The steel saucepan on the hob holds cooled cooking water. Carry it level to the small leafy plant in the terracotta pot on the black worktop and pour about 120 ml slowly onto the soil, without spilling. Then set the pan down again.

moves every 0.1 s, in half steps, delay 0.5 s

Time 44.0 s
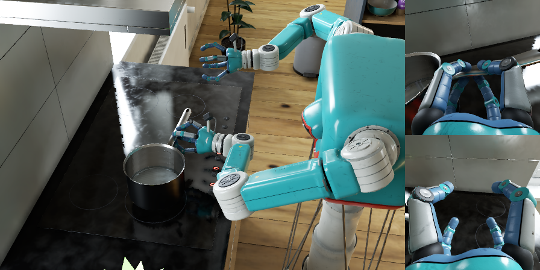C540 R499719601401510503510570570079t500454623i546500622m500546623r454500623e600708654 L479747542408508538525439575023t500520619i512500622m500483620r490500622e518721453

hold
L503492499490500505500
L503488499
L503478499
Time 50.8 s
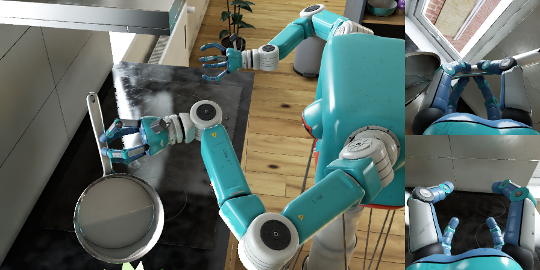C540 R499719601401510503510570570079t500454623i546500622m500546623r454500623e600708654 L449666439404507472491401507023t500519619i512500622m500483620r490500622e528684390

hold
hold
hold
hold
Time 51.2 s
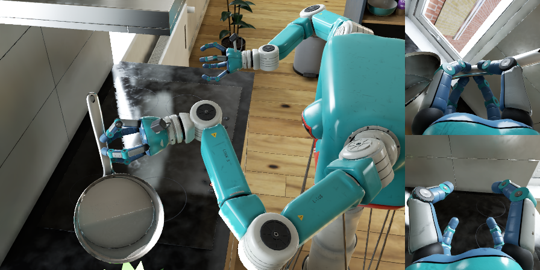C540 R499719601401510503510570570079t500454623i546500622m500546623r454500623e600708654 L449666439404507472491401507023t500519619i512500622m500483620r490500622e528684390

L507486492503500503500
L511482483512500507500
L514480473519500507500e519510479
L517482466522500509500e521514478
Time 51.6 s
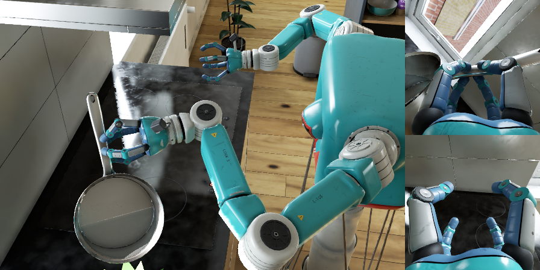C540 R499719601401510503510570570079t500454623i546500622m500546623r454500623e600708654 L449666439404507472491401507023t500519619i512500622m500483620r490500622e528684390

L517486468521500508500e524508477
L514490473517500506500e524500477
L511490483509500505500t500480487r537500462
L507494492503500503500
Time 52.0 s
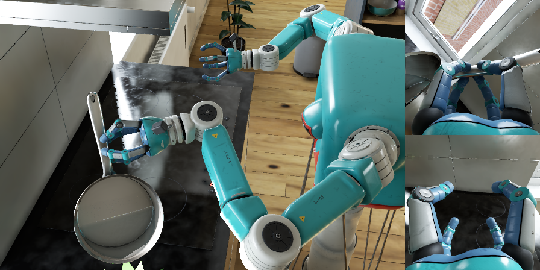C540 R499719601401510503510570570079t500454623i546500622m500546623r454500623e600708654 L450664436404506473494400497023t500519619i512500622m500483620r490500622e530685388

hold
L504492500500500500500
L505494498500500500500
hold
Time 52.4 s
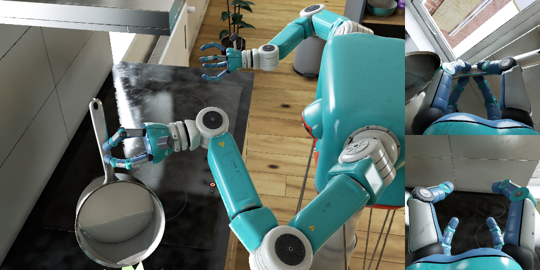C540 R499719601401510503510570570079t500454623i546500622m500546623r454500623e600708654 L452664430404506474499401483022t500519619i512500622m500483620r490500622e535687383

L505492498501500503500
L505492498
hold
L505494498500500500500
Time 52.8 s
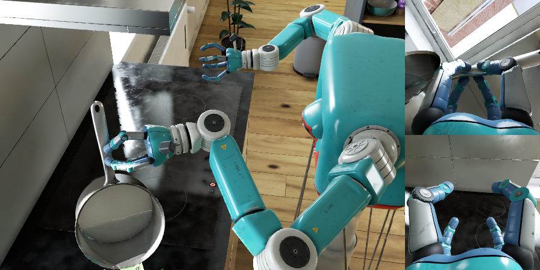C540 R499719601401511503510570570079t500454623i546500622m500546623r454500623e600708654 L452663429404506474499402481022t500519619i512500622m500483620r490500622e535687383

L507494498502500501500
L507492498
L505492498
L505492498501500503500
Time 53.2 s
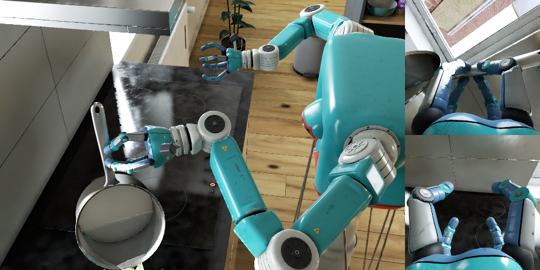C540 R499719601401510503510570570079t500454623i546500622m500546623r454500623e600708654 L452663428404505474500402480022t500519619i512500622m500484620r490500622e536687382

L505492498
L505492498
L505494498500500500500
L505494498502500501500
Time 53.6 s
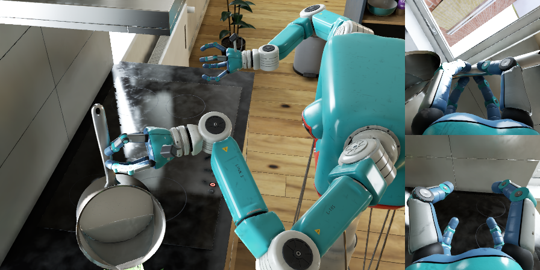C540 R499719601401510503510570570079t500454623i546500622m500546623r454500623e600708654 L453664428404505474500402478022t500519619i512500622m500484620r490500622e536687382

L505492498
L505492498
L507492498501500503500
L507494498
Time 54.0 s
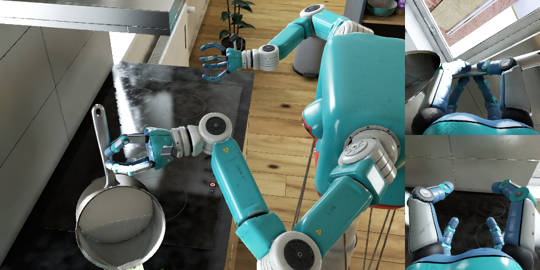C540 R499719601401510503510570570079t500454623i546500622m500546623r454500623e600708654 L453664427404505474501403477021t500519619i512500622m500484620r490500622e537687381

L505494498
L506492496502500501500
Lt500481489
L505494498
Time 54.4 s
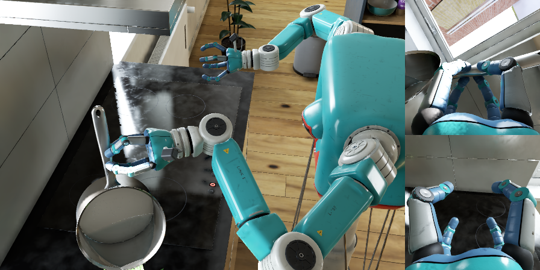C540 R499719601401510503510570570079t500454623i546500622m500546623r454500623e600708654 L453664427404505474502403475021t500519619i512500622m500484620r490500622e537687381

L505494498502500501500
L505494498
L505494498
L504494501
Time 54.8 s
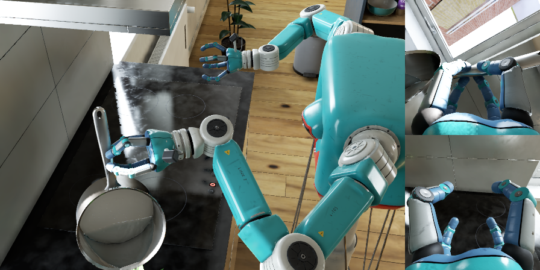C540 R499719601401510503510570570079t500454623i546500622m500546623r454500623e600708654 L453664426403505474502404474021t500519619i512500622m500484620r490500622e538687380

L497492518488500498500
L490490537475500493500
L487492551468498490500
L487498551466498489500
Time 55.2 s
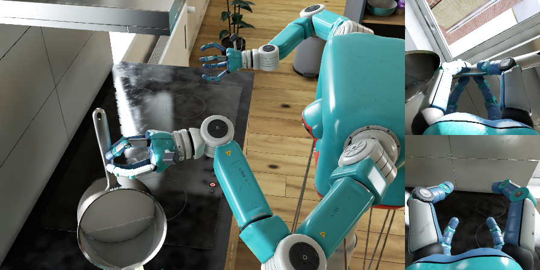C540 R499719601401510503510570570079t500454623i546500622m500546623r454500623e600708654 L454664425403505474502404473021t500518619i512500622m500484620r490500622e539687380

L491502540469500490500
L496502526477502493500
L501500515484500496500
L502498507491500496500
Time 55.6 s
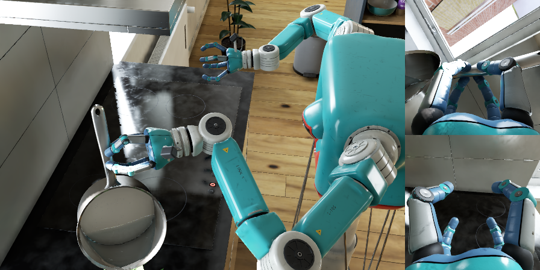C540 R499719601401510503510570570079t500454623i546500622m500546623r454500623e600708654 L451664432404506473498401487021t500518619i512500622m500484620r490500622e533686385

L502496505494500498500
hold
L506492502496500500500
L504492500
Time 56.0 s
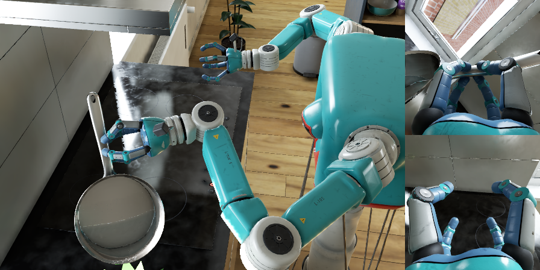C540 R499719601401510503510570570079t500454623i546500622m500546623r454500623e600708654 L449665438404506473493400503021t500519619i512500622m500484620r490500622e528685390

hold
L504494500496500499500
hold
hold
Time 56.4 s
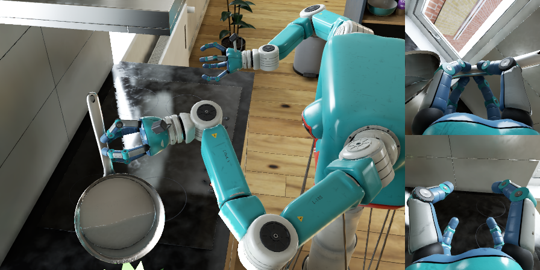C540 R499719601401510503510570570079t500454623i546500622m500546623r454500623e600708654 L449666439404507472492400505021t500519619i512500622m500484620r490500622e528685390

hold
hold
hold
hold
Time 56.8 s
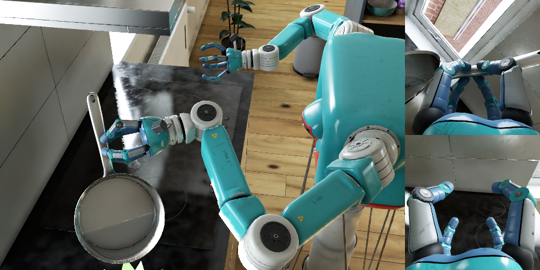C540 R499719601401510503510570570079t500454623i546500622m500546623r454500623e600708654 L449666439404507472492400505021t500519619i512500622m500484620r490500622e528685390

hold
hold
hold
hold
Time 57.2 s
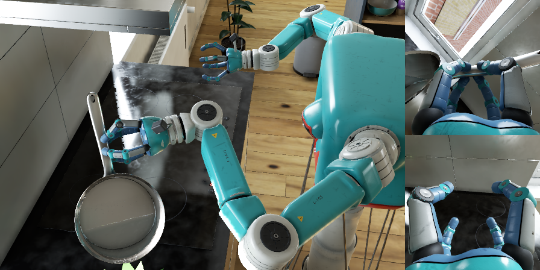C540 R499719601401510503510570570079t500454623i546500622m500546623r454500623e600708654 L449666439404507472492400505021t500519619i512500622m500484620r490500622e528685390

hold
Li461500461
hold
hold
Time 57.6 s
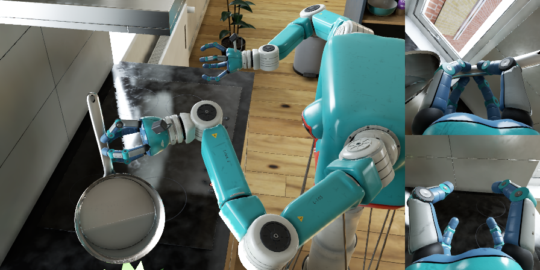C540 R499719601401510503510570570079t500454623i546500622m500546623r454500623e600708654 L449666439404507472492400505021t500519619i512500622m500484620r490500622e528685390

hold
hold
hold
hold
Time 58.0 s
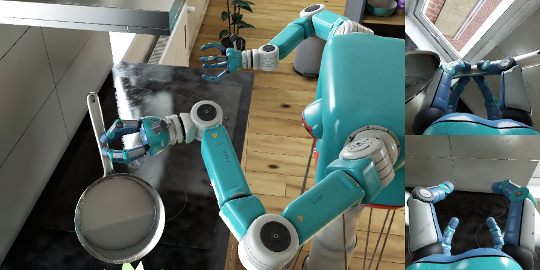C540 R499719601401510503510570570079t500454623i546500622m500546623r454500623e600708654 L449666439404507472492400505021t500519619i512500622m500484620r490500622e528685390

hold
hold
hold
hold
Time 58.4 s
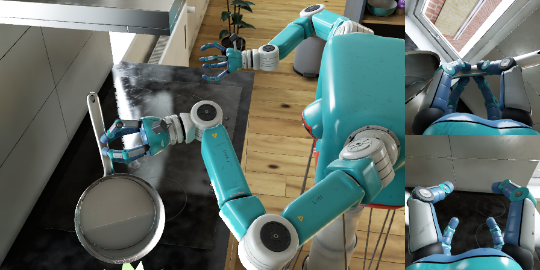C540 R499719601401510503510570570079t500454623i546500622m500546623r454500623e600708654 L449666439404507472492400505021t500519619i512500622m500484620r490500622e528685390

hold
hold
hold
hold
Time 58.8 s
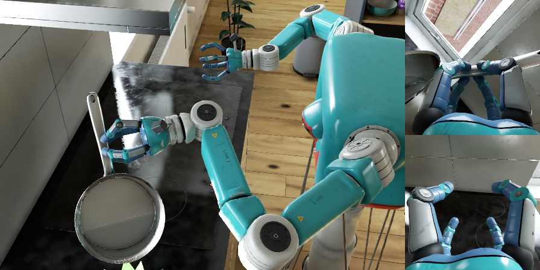C540 R499719601401510503510570570079t500454623i546500622m500546623r454500623e600708654 L449666439404507472492400505021t500519619i512500622m500484620r490500622e528685390

hold
hold
hold
hold
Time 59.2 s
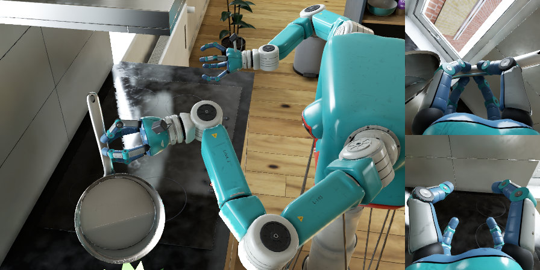C540 R499719601401510503510570570079t500454623i546500622m500546623r454500623e600708654 L449666439404507472492400505021t500519619i512500622m500484620r490500622e528685390

hold
hold
hold
hold
